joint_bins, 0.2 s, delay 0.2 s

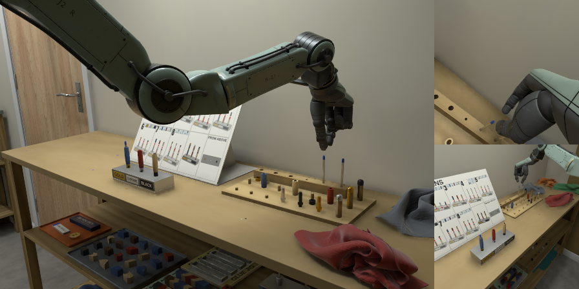R joints -1 37 69 18 -69 -27, 803 86 147, 4 3 -100, 89 45 5, 6, tips 20 38 149, 21 74 150, 8 52 90, -13 49 79. Torso joints 766. Camera 134 -702 414, 41 88 -26, 90 -43 -4

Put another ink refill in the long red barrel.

127 126 127 128 130 128 12 128 128 128 128 128 128 128 128 128 128 128 128 128
